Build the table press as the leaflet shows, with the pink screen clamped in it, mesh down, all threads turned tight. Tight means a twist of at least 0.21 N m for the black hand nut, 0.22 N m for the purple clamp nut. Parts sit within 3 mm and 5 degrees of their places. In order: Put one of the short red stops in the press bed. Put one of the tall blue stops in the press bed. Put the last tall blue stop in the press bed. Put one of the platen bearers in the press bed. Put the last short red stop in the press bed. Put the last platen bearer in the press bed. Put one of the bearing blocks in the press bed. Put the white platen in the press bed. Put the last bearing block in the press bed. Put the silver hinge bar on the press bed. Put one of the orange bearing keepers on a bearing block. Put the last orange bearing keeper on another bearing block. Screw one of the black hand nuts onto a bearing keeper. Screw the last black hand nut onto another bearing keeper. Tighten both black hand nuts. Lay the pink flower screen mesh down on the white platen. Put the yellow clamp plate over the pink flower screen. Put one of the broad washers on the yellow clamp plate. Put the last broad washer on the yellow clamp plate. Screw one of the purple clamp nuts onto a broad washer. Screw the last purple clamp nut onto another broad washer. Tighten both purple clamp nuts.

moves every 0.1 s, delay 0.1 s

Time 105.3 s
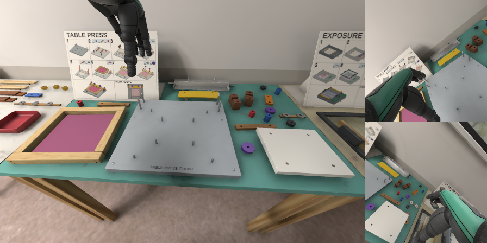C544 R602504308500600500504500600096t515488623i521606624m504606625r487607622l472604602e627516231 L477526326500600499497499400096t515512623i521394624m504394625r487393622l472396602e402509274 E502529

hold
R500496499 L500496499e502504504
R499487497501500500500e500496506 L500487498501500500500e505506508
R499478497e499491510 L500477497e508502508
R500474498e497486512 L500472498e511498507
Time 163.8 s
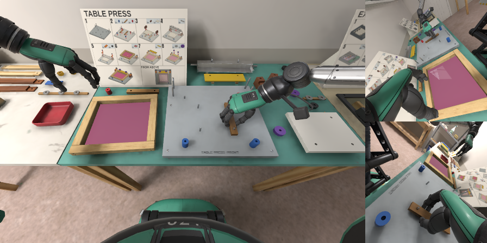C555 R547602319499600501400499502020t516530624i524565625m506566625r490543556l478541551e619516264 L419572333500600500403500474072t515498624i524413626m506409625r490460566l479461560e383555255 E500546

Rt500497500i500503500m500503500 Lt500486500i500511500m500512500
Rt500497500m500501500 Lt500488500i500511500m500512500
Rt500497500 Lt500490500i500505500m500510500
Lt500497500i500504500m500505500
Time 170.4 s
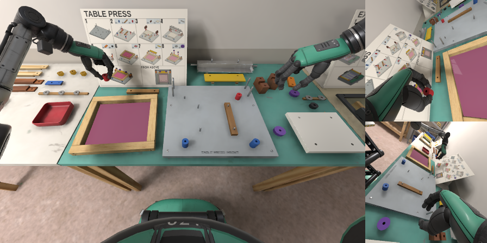C555 R586571334500600500403500524029t515525624i524569625m507569625r490541565l479539559e625515250 L427584364499600500412499453012t515467623i524439625m505440625r490457556l478458551e400559276 E500546

L565500490500506500500e514511506
L565499490500505500500t501481493
L564500490500505499500
L563499490500505499500
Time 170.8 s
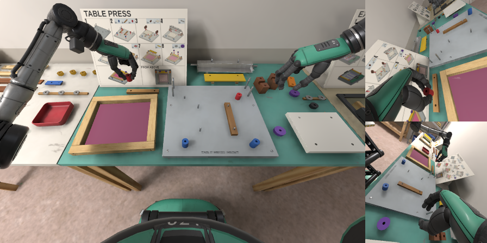C555 R586571334500600500403500524029t515525624i524569625m507569625r490541565l479539559e625515249 L454584360499600499408499460012t515467623i524439625m505440625r490457556l478458551e407563280 E500546

L563500490500505499500
L564499490500506499500
L564499490500506500500
L562501490500505500500
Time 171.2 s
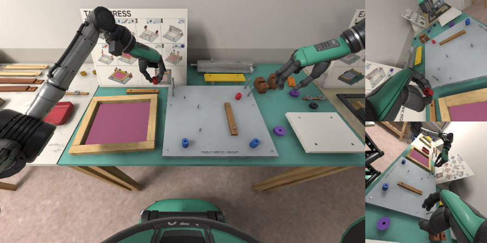C555 R586571334500600500403500524029t515525624i524569625m507569625r490541565l479539559e625515249 L481584356499600499405499468012t515467623i524439625m505440625r490457556l478458551e419565286 E500546

L555509491500504499500
L545519493500504499500
L526525496
L510525498
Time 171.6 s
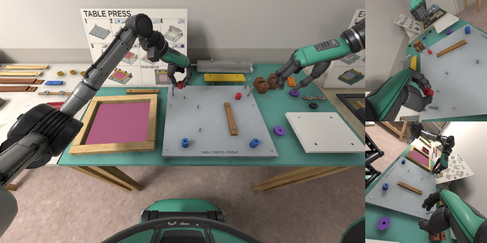C555 R586571334500600500403500524029t515525624i524569625m507569625r490541565l479539559e625515249 L502589353499600499403499474012t515467623i524439625m505440625r490457556l478458551e429567288 E500546

L501516500t500482493
L499506500
hold
hold
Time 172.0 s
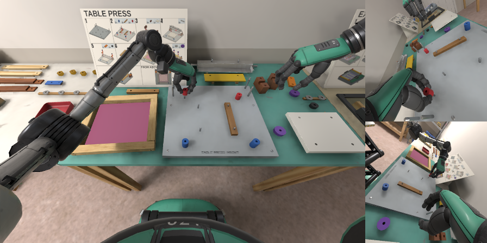C555 R586571334500600500403500524029t515525624i524569625m507569625r490541565l479539559e625515249 L503595353499600499403499474012t514467623i524440625m505440625r490457556l478458551e429569287 E500546

hold
hold
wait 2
L499503500500500498500
L498507500500500497500
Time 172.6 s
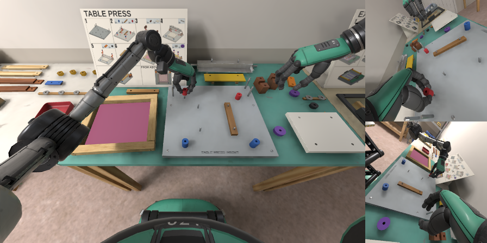C555 R586571334500600500403500524029t515525624i524569625m507569625r490541565l479539559e625515249 L503595353500600499404500474012t514467623i524440625m505440625r490457556l478458551e429569287 E500546

L498509500500500497500
L499507501500500497500
L500506501
L500505500
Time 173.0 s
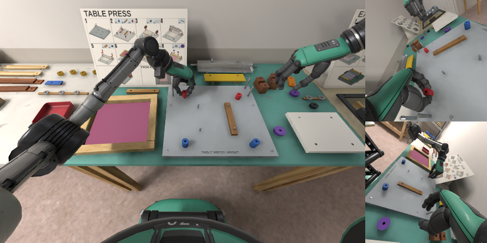C555 R586571334500600500403500524029t515525624i524569625m507569625r490541565l479539559e625515249 L502598353504600499404504474012t514467623i524440625m505440625r490457556l478458551e428571285 E500546

L500504499
hold
hold
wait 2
L500504500
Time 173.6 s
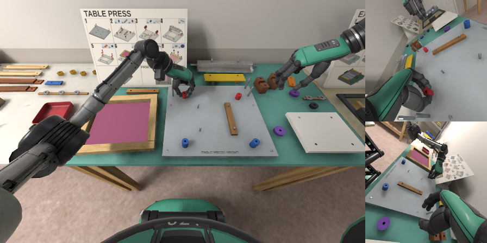C555 R586571334500600500403500524029t515525624i524569625m507569625r490541565l479539559e625515249 L502600353504600499404504474012t514467623i524440625m505440625r490457556l478458551e428572285 E500546

L500508500
hold
L500502499501500501500
L500500499
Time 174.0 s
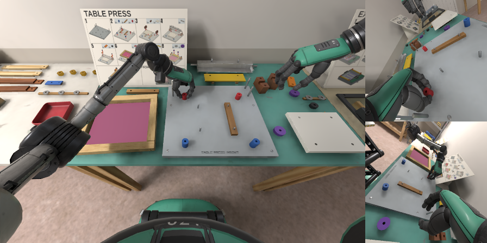C555 R586571334500600500403500524029t515525624i524569625m507569625r490541565l479539559e625515249 L502602353504600500404504474012t514467623i524440625m505440625r490457556l478458551e428573284 E500546

L500500499500500500500t502481493i498513495m501509496
L500500500t501486495i498510496m500507497
Lt500495499i499503499m500502499
Lt500501500i500499500m499500500
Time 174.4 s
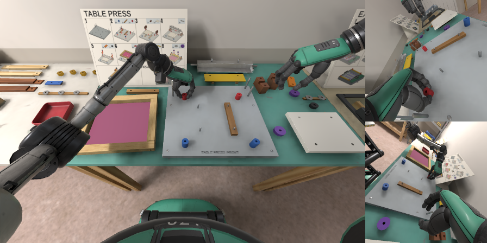C555 R586571334500600500403500524029t515525624i524569625m507569625r490541565l479539559e625515249 L503602353504600500404504474012t514468623i524440625m505440625r490457556l478458551e428573284 E500546

Lt500501500i500498500m500499500
Lt500501500i500498500m500498500
Lt500502500i500498500m500497500
Lt500506500i500494500m500493500r500501501l500501501
Lt501507500i500493500m500493500r500501502
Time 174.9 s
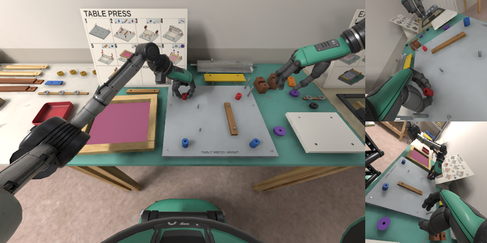C555 R586571334500600500403500524029t515525624i524569625m507569625r490541565l479539559e625515249 L503602353504600500404504474020t514471624i524436625m505436625r490457556l478458551e428573284 E500546

Lt501504500i500495500m501495500r500502506l501502505
Lr500501504l501501503
Lt500500501r500503504l501501506
Lr500502503l500501504
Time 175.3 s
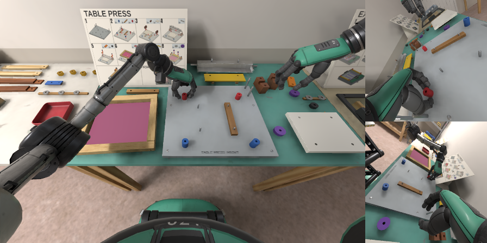C555 R586571334500600500403500524029t515525624i524569625m507569625r490541565l479539559e625515249 L503602353504600500404504474029t515475624i524431625m506431625r490460561l479460555e428573284 E500546

Lr500501503l500501504
Lr500500502l500500502
L500497500
L500484500r500499502
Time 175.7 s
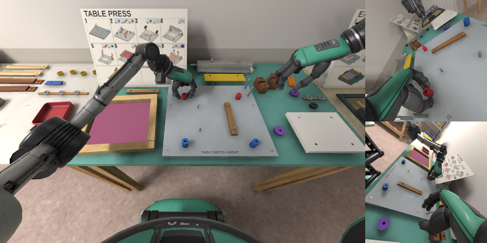C555 R586571334500600500403500524029t515525624i524569625m507569625r490541565l479539559e625515249 L503601353504600500404504474029t515475625i524431625m506431625r490461564l478461559e428573284 E500546

L499470500500499500500e496487507
L491460502500494500500
L481459504499488501500
L469471508499480501500
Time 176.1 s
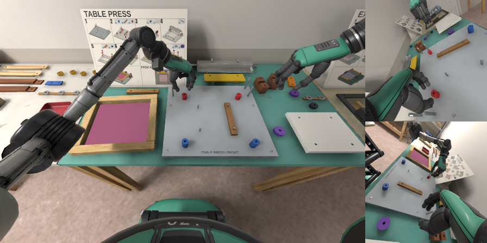C555 R586571334500600500403500524029t515525624i524569625m507569625r490541565l479539559e625515249 L499587354503600500406503466029t515475625i524431625m506431625r490460566l478461559e425567287 E500546

L461485510499474501500
L457495511499471501500
L456498512499470501500
L456500512499470501500
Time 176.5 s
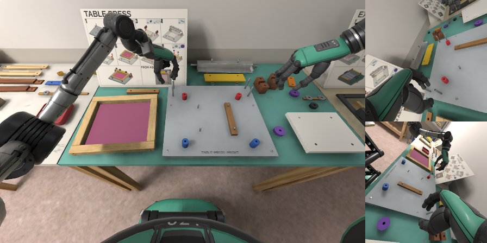C555 R586571334500600500403500524029t515525624i524569625m507569625r490541565l479539559e625515249 L482583359502600500427501431029t515475625i524431625m506431625r490460566l478461559e415567282 E500546

L456500512499470501500
L457500512499470502500
L456500512500470502500
L456503512500470502500
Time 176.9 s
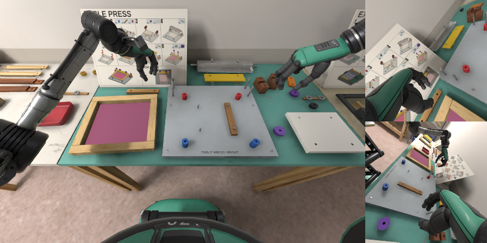C555 R586571334500600500403500524029t515525624i524569625m507569625r490541565l479539559e625515249 L463583364500600499464499407029t515475625i524431625m506431625r490460566l478461559e408567278 E500546

L458508511500471501500
L467520509500477501500
L476532507500484501500
L488535504500491501500
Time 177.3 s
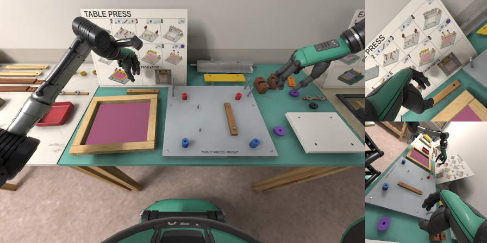C555 R586571334500600500403500524029t515525624i524569625m507569625r490541565l479539559e625515249 L448591367500600499497499400029t515475625i524431625m506431625r490460566l478461559e406569274 E500546

L496529501
L500517499
hold
hold
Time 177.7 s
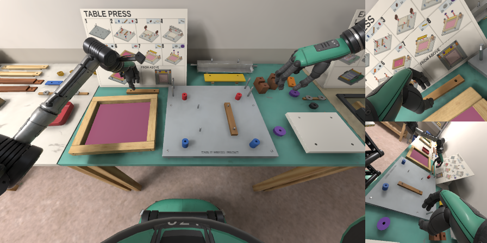C555 R586571334500600500403500524029t515525624i524569625m507569625r490541565l479539559e625515249 L447599368499600499500499400029t515475625i524431625m506431625r490460566l478461559e406572272 E500546

hold
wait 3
L500509500
L500519500
L499524500499500500500e499504496
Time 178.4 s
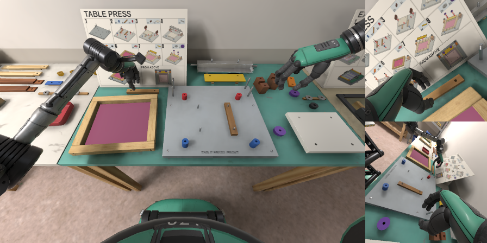C555 R586571334500600500403500524029t515525624i524569625m507569625r490541565l479539559e625515249 L447602368499600499500499400029t515475625i524431625m506431625r490460566l478461559e406573271 E500546

L499521500
L499512500
L500505499m500498501
L500502500
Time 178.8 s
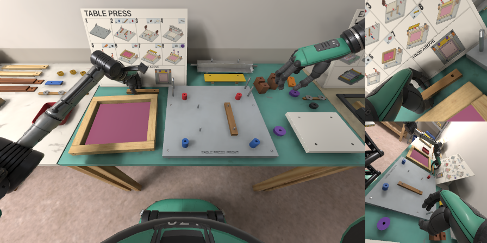C555 R586571334500600500403500524029t515525624i524569625m507569625r490541565l479539559e625515250 L447608368499600499500499400028t515475624i524431625m506432624r490460566l478461559e406573271 E500546

Lm500497501
Lt500497500i500502500m500501501
Lt500495500i500505500m500504500
Lm500505500
Lt500494500i500505500m500505500
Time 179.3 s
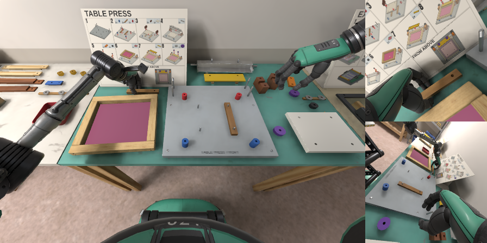C555 R586571334500600500403500524029t515525624i524569625m507569625r490541565l479539559e625515250 L447608368499600499500499400024t514474625i524435625m506435625r490460566l478461559e406573271 E500546

Lt501492498i499502499m500503499
Lt502479494i498508498m500508497r500500498l501500498
Lt503477493i498509497m500509496r500500497
Lt502479493i499510497m500510496l501500497
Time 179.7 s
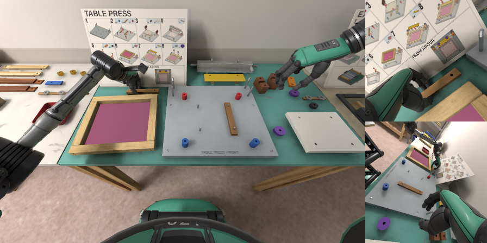C555 R586571334500600500403500524029t515525624i524569625m507569625r490541565l479539559e625515250 L447608368499600498500498400017t515470624i523437625m506438625r490460564l479461558e406573271 E500546

Li499510497m499510496r500500497
Lt502481494r500500497l500500498
Lt501482494i499509497m499509496l500500498
Lt501483495i499508498m500508497r500500497l500500498
L500499500t501484495l500499498
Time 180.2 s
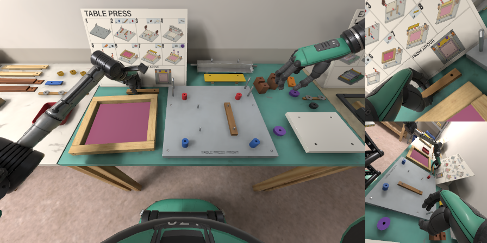C555 R586571334500600500403500524029t515525624i524569625m507569625r490541565l479539559e625515250 L447608368499600499500499400017t515470624i524437625m506438625r490460560l479460555e406573271 E500546

L501486499500501500500t501485495i499507498m500507497r500499497l500499498
L505472495500504500500t501486496l500499498
L518469482500512500500t501487496i499506498l500499498
L533476469500521500500r499499499
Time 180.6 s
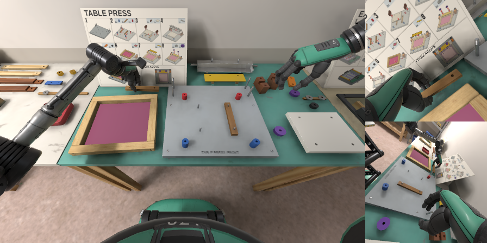C555 R586571333500600500403500524029t515525624i524569625m507569625r490541565l479539559e625515249 L450600364499600499492498400017t515470624i524437625m507438625r490459557l478459552e404571271 E500546

L542486460500527500500m499506498l500499499
L545492458499529500500
L546496459499530499500r500499499
L546495463499530499500
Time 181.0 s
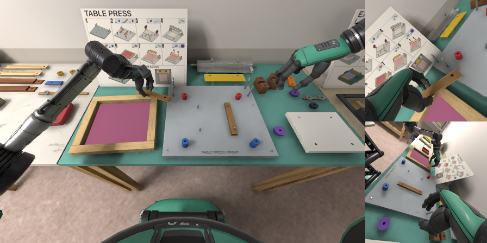C555 R586571334500600500403500524029t515525624i524569625m507569625r490541565l479539559e625515249 L469595348498600499454499411017t515470624i523437625m506438625r490458557l478458551e402572268 E500546

L546496467499530499500
L546495473499530500500
L547495479499531500500
L547495484499531499500
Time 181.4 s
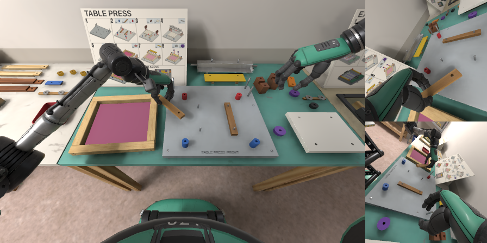C555 R586571334500600500403500524029t515525624i524569625m507569625r490541565l479539559e625515249 L488593337498600499421498439017t515470624i523437625m506438625r490458556l478458551e408573273 E500546

L546496490499530499500
L546495494500530499500
L546495496500530499500
L543497496500528499500
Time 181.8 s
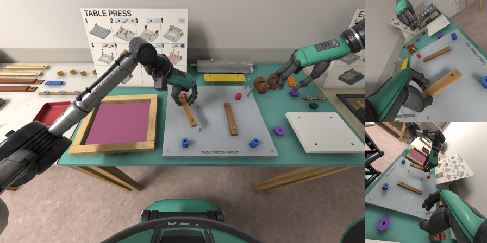C555 R586571334500600500403500524029t515525624i524569625m507569625r490541565l479539559e625515249 L507591334498600499402498479017t514470624i523437625m506438625r490458556l478458551e423571283 E500546

L531506497500520499500
L518514499500511499500
L507513499500505500500
hold
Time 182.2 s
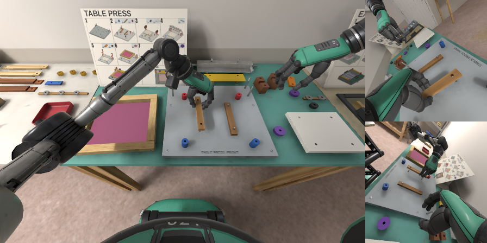C555 R586571334500600500403500524029t515525624i524569625m507569625r490541565l479539559e625515249 L516595333499600499400499500017t514470624i523437625m506438625r490458556l478458551e431571286 E500546

hold
hold
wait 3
L501503500499501499500
L502506501499502499500
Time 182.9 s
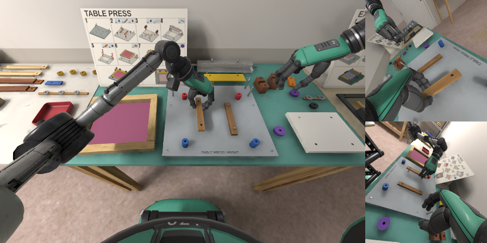C555 R586571334500600500403500524029t515525624i524569625m507569625r490541565l479539559e625515249 L517596333499600499400499500017t514470624i523437625m506438625r490458556l478458551e431571286 E500546

L501507501
L500506500
L500504500
Lt500487497i499507498m500507497r500499499
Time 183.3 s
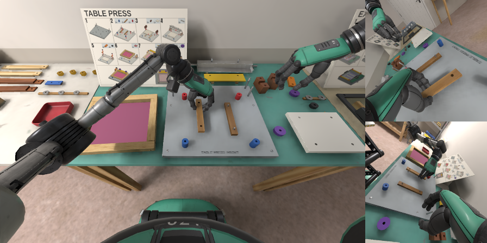C555 R586571334500600500403500524029t515525624i524569625m507569625r490541565l479539559e625515249 L517599333499600498400499502017t515470624i523437625m506438625r490458556l478458551e432572286 E500546

hold
hold
hold
L499505499t500488497i500505499m500506498
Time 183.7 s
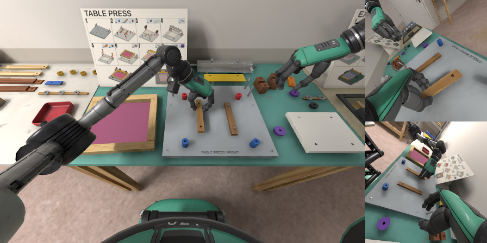C555 R586571334500600500403500524029t515525624i524569625m507569625r490541565l479539559e625515249 L517599333499600498400499502017t514470625i523438625m506438625r490457556l478458551e432572286 E500546

L499510499t500489497m500505498
L500511500t500490497
L500508500t500491497i499504498
Lt500492498m499504498
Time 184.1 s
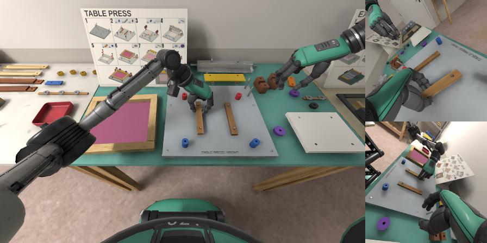C555 R586571334500600500403500524029t515525624i524569625m507569625r490541565l479539559e625515249 L517602333499600498400499502018t514470624i524437625m507438625r490457556l478458551e432573285 E500546

Lt500492498i499504499
Lt501489497i499505499m499506498
L500501500t501484496i499508498m500508497
hold
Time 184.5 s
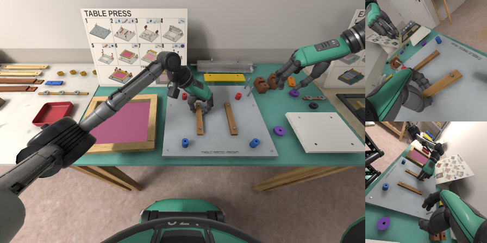C555 R586571334500600500403500524029t515525624i524569625m507569625r490541565l479539559e625515249 L517603333499600498400499502018t514470624i523437625m506438625r490457556l478458551e432574285 E500546

R502499499500501500500
R505498499 Lt501486496i499507498
R510497497500502499500 Lt501488497i499506498m500506498
R515497496500503499500e503501491 Lt501489497
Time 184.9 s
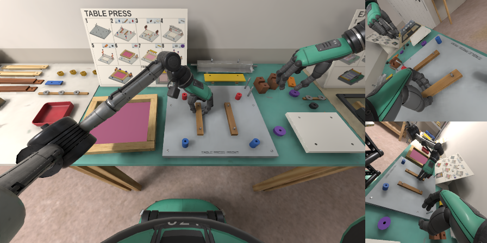C555 R587571333500600500403500525029t515525624i524569625m507569625r490541565l479539559e626515248 L517603333499600498400499502017t514470624i524438625m506438625r490457556l478458551e432573285 E500546

R519496494500504499500e504503488 Lt501490497i500505498
R522495493501505499500e505506486 Lm499505498
R524497491500505499500e505508484 Lt500491498
R524497490500506499500e505509484 Lt501489497m499506498
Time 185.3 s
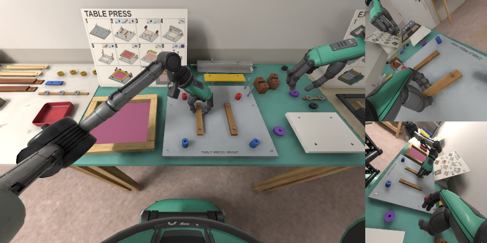C555 R596569331502600501405501532029t515525624i524569625m507569625r490541565l479539559e628518242 L517603333499600498400499502017t514470624i524438625m506438625r490457556l478458551e432574285 E500546

R523499489500506500500e505513483 Lt501486496i499506498m500507497
R520501489500505501500e505518485
R516504490499504501500e504522488 Li499507498
R511505492499503502500e503523492 Lt501486496
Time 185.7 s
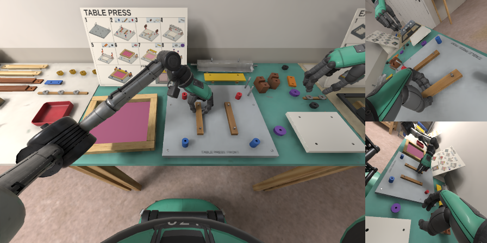C555 R605569326501600501408500539029t515525624i524569625m507569625r490541565l479539559e630525236 L517602333499600498400499502017t514470624i524438625m506438625r490457556l478458551e432573285 E500546

R506507494499502502500e502523494 Lt501485496
R500508497499501502500e500525499 Le500502499
R494508500499499502500e499525503
R487506504499497503500e497526510 Le498498500
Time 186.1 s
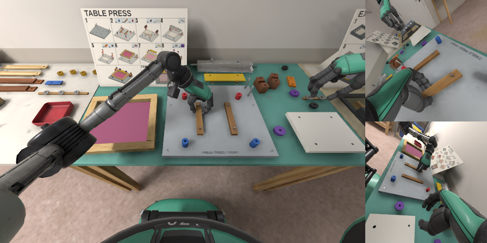C555 R607572324498600500409498542029t515525624i524569625m507569625r490541565l479539559e630535235 L517603333499600498400499502017t514470624i524438625m506438625r490457556l478458551e432574285 E500546

R483506507499496502500e496524513
R481502510500496501500e495519515 Lt502486496
R478501510500495500500e494517517
R477498511500494499500e493514519
